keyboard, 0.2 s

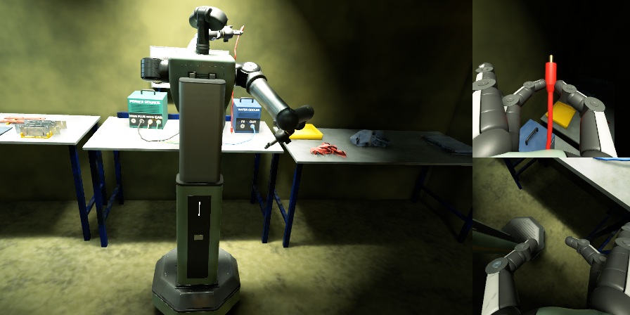R 242 652 1658, -54 75 39, 58 -1 81, 43, tips 0 -31 144, 23 101 131, 0 30 146, -23 100 131. L 27 71 2182, 75 -8 66, 66 7 -75, 10, tips 0 13 144, 23 -88 140, 0 -14 146, -23 -86 142. Base. Camera 1669, 3 41 91, 100 -7 0

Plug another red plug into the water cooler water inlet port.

L> d2 f11 w4 x10
